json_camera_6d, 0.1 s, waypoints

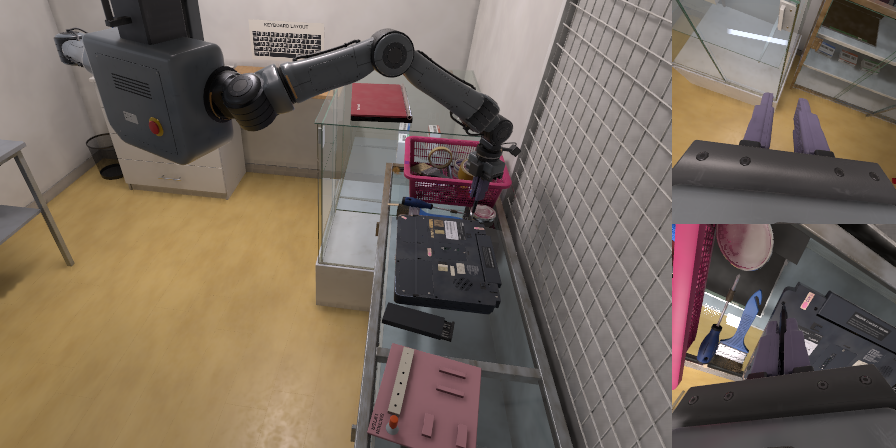R 418 -87 1242, -2 80 60, 49 53 -69, 9. L -395 -495 1623, 73 52 44, 4 60 -80, 26. Base. Camera 1758, 2 -80 -60
{"right": {"position": [0.418, -0.087, 1.242], "rotation": [0.874, -0.277, 0.399, 0.485, 0.532, -0.694], "gripper": 0.009}, "left": {"position": [-0.395, -0.495, 1.623], "rotation": [0.681, -0.601, -0.418, 0.045, 0.605, -0.795], "gripper": 0.026}, "base": [0.000, 0.000, 0.000]}

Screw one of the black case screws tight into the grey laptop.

{"right": {"position": [0.418, -0.087, 1.242], "rotation": [0.181, -0.592, 0.785, 0.983, 0.125, -0.133], "gripper": 0.000}, "left": {"position": [-0.394, -0.495, 1.623], "rotation": [0.680, -0.603, -0.417, 0.042, 0.600, -0.799], "gripper": 0.026}, "base": [0.000, 0.000, 0.000]}
